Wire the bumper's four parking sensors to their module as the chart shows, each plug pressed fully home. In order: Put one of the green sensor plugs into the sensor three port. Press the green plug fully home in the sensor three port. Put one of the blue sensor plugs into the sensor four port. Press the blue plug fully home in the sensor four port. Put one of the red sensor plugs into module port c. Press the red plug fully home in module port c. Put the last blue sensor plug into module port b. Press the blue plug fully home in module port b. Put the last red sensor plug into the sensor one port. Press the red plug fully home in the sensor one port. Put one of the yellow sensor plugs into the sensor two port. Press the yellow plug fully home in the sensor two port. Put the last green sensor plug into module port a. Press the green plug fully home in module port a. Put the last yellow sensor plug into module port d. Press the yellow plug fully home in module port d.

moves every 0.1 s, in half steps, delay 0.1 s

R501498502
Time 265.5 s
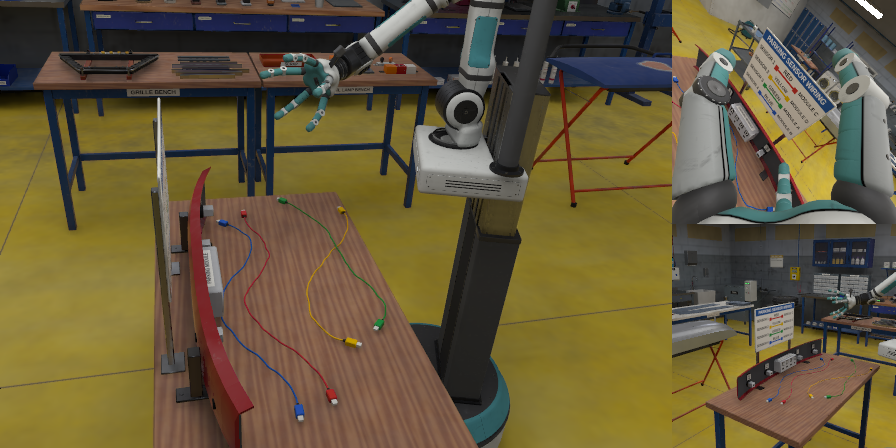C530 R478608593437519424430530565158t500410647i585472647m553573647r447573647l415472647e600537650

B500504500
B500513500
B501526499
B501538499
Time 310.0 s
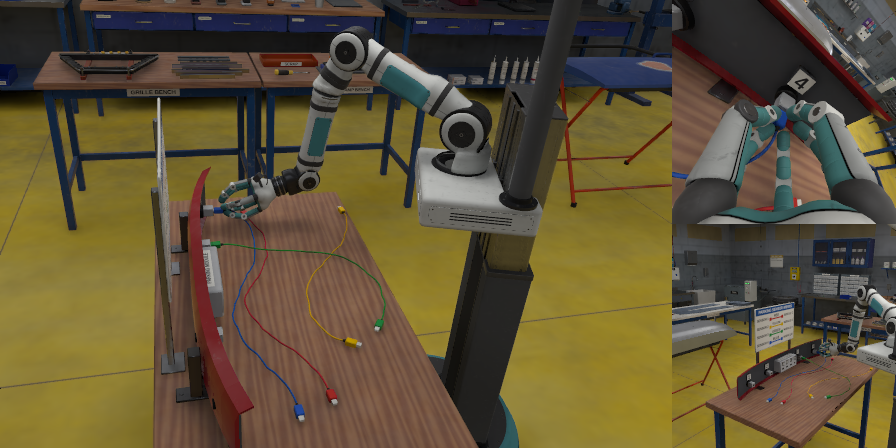C530 R430706629408532476486530594023t500481647i518494647m512516647r488516647l481494646e514589633

R471492492
R467492493
hold
hold
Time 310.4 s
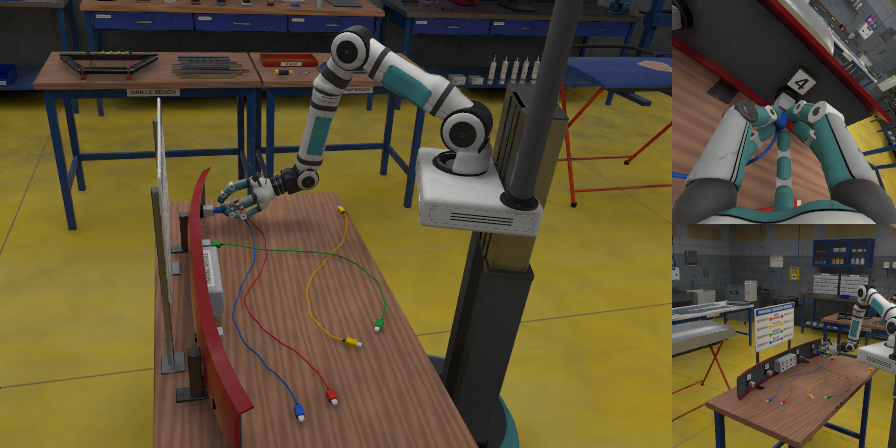C530 R430706629409533477487530595023t500481647i518494647m512516647r488516646l481494646e515588632

Rl501499502
hold
R469494491r502498501
R479494493l501499502
R490496498
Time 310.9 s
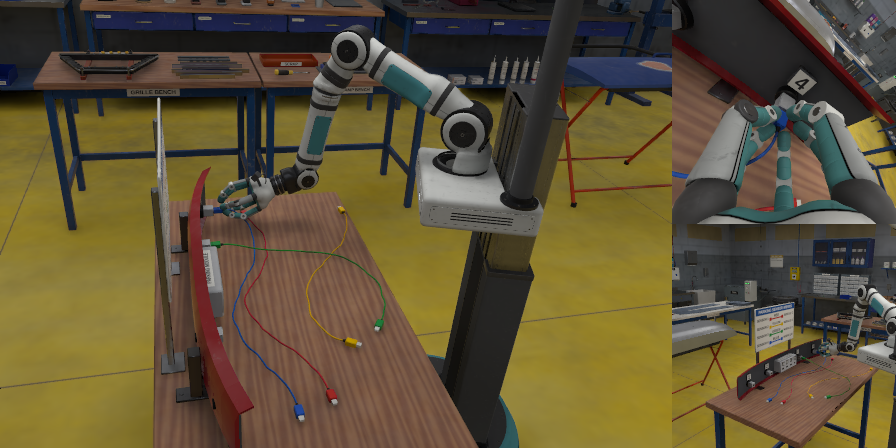C530 R430706629409534477487530595024t500481647i518494647m512516647r488517647l481495646e515588632

R498498500r503498500l502498502
R506496499t500498500i502499500m500501500r502499499l500498501
R516486502500498498500t500495500i505498500m502504500r499502499l496496501
R524476501502500490500t500492500i508497500m505506500r495507499l491495500
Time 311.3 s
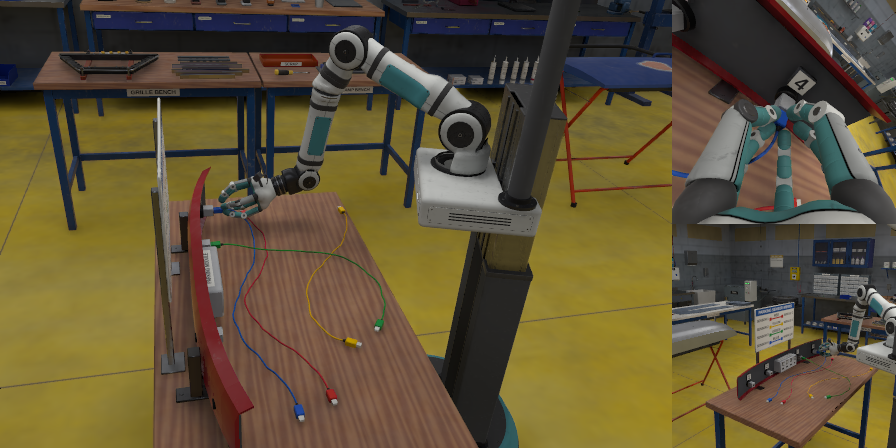C530 R431705628408532476486529594023t500480647i519494647m512516647r489515647l482494648e515588633

R527466500505500487500t500490500i510497500m506508500r493510500l489497499
R522462495505500487500t500491500i510497500m506508500r493509500l490498499
R514458493504504484500t500494500
R508458494504512482500
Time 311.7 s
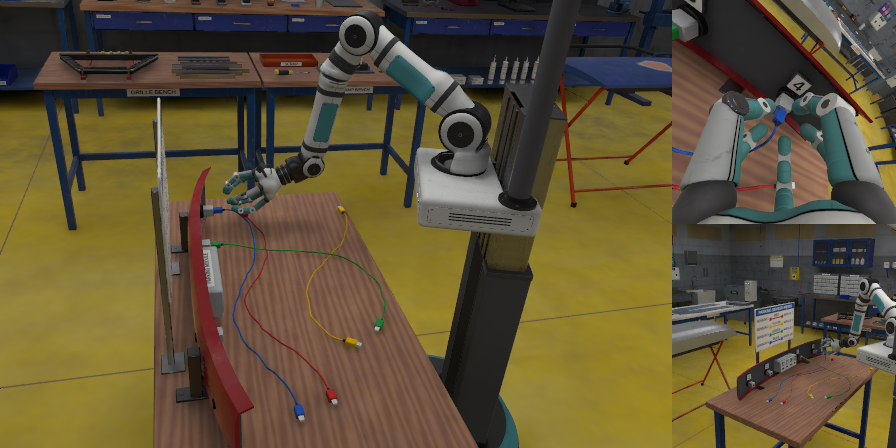C530 R436699628412542478489528595045t500469647i529490647m518525647r483525646l471490647e520578631

R507468497504526484500
R507480504501540486500
R507492506500548490500
R506498508500550492500
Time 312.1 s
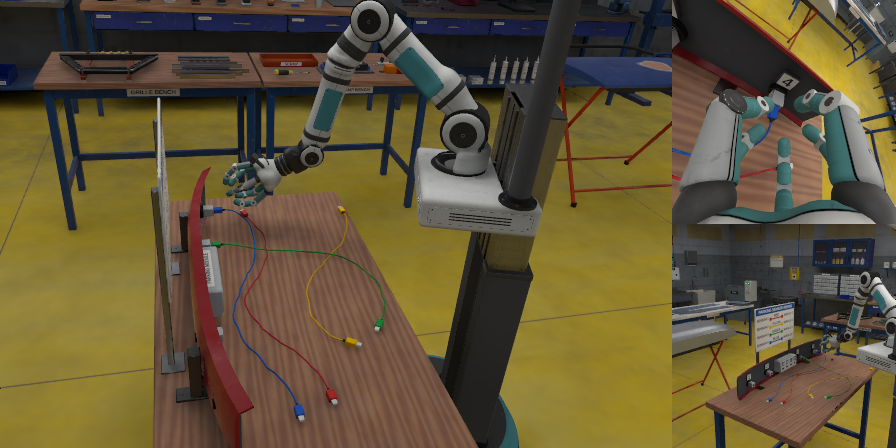C530 R437693629414552498513527595050t500467647i532490647m519527647r481526646l469489647e526567622

R506504510499550494500
R506506510499550496500
R506508510499550494500
R504506509499550494500
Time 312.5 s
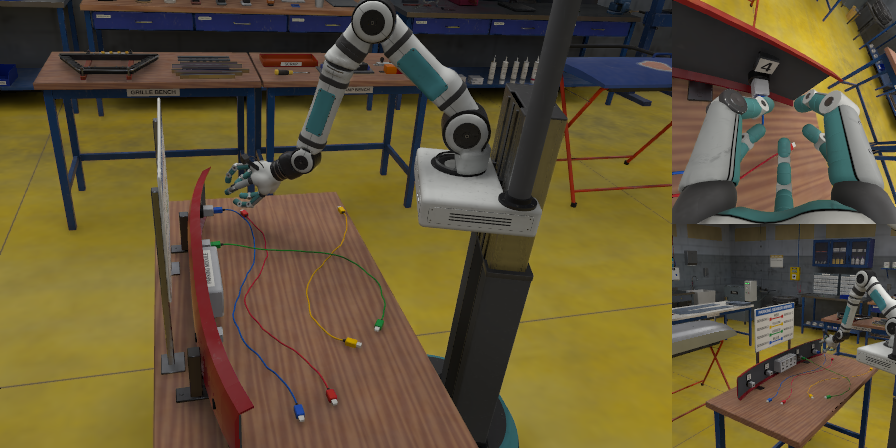C530 R438695631422556527548526584050t500467647i532490647m519527647r481526646l469489647e525565612

R502508509499550496500
R502510511497552495500
R501512513497552495500
R501516513497552495500
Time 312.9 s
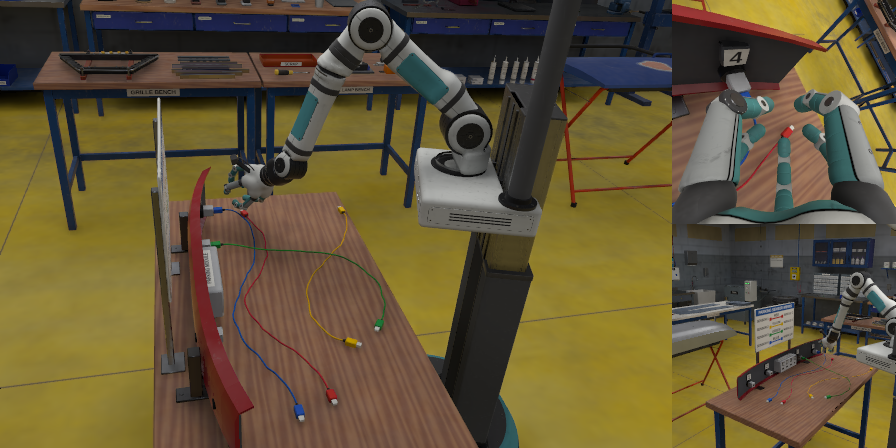C530 R439697634439559552576525560050t500467647i532490647m519527647r481526646l469489647e522568603

R501518515495554497500
R500522516495554497500
R502526517495548497500
R504532517497534497500
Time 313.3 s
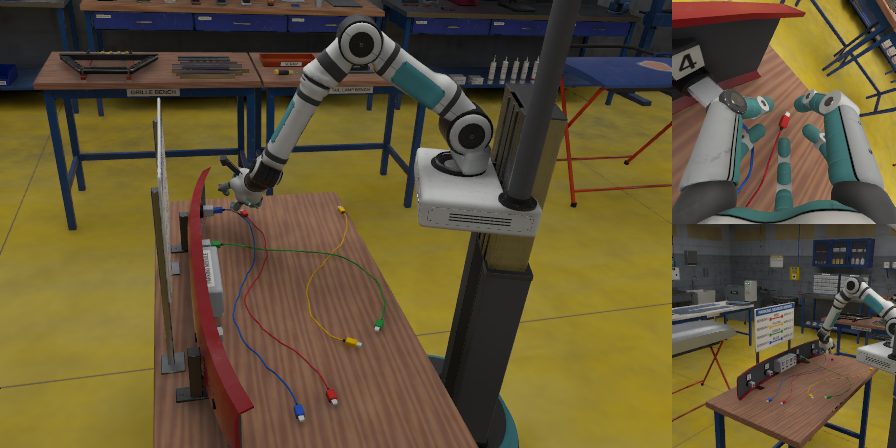C530 R439703638467563570594524522050t500467647i532490647m519527647r481526646l469489647e515577598

R505528515498520500500
R506518512
R505508507l499502500
hold
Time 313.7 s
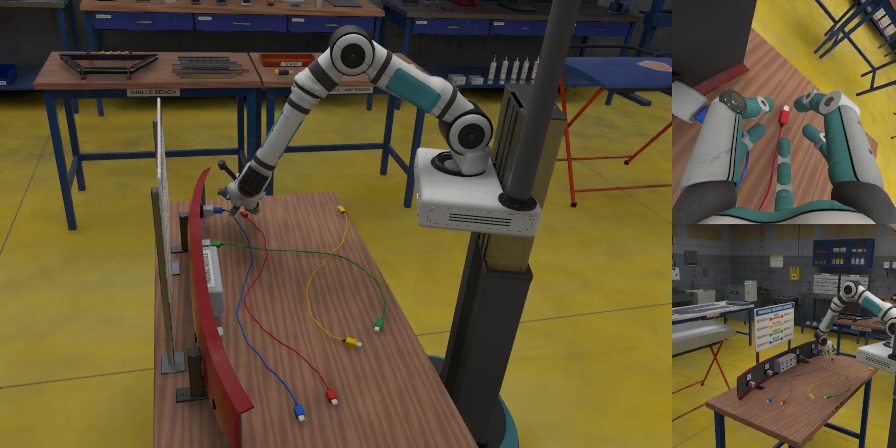C530 R440707639474564572596524514050t500467647i532490647m519527647r481526646l469489647e513581598

hold
hold
R503502515500494498500
R505508526500488498500
R506516538500480500500
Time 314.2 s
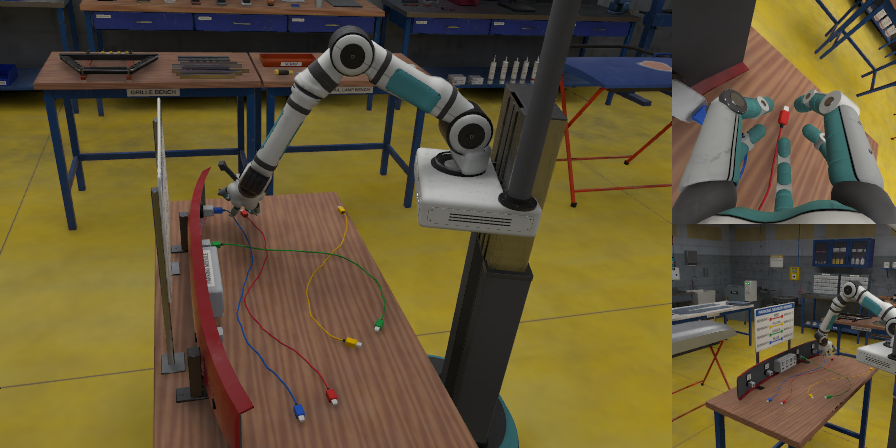C530 R440707640473564571596524515050t500467647i532490647m519527647r481526646l469490647e513581599

R506522544502474500500
R507530541500480500500
R507536532500490500500
R505532522l500499500
